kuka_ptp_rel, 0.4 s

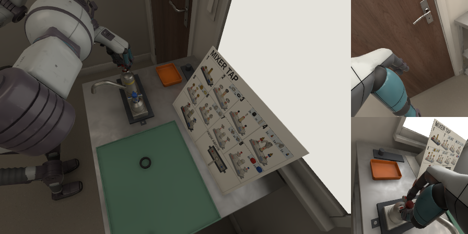R joints 146 24 -100 108 76 -104 122, 726 -10 121, 0 0 -100, 72 -69 0, 7, tips 25 38 153, 29 77 154, 9 54 86. L joints 91 67 -19 108 69 -97 24, 705 475 205, 0 0 -100, -100 0 0, 119, tips 22 14 152, 30 -130 154, 6 -130 154. Torso joints 277. Base. Camera 691 -611 618, 23 47 -85, 91 -41 2

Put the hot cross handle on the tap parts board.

R: PTP_REL {A1 0.32, A2 0.26, A3 0.29, A4 0.35, A5 0.34, A6 -0.36, A7 -0.05}
R: GRIP(0.0)
R: SET_thumb({thumb_x 0.5, thumb_y 1.1, thumb_z 0.5})
R: SET_middle({middle_x 0.0, middle_y 0.2, middle_z -4.2})
L: PTP_REL {A1 -0.08, A2 0.05, A3 0.05, A4 -0.03, A5 0.04, A6 0.07, A7 -0.04}
SET_base({forward -0.2, left -0.1, turn_left -0.06})
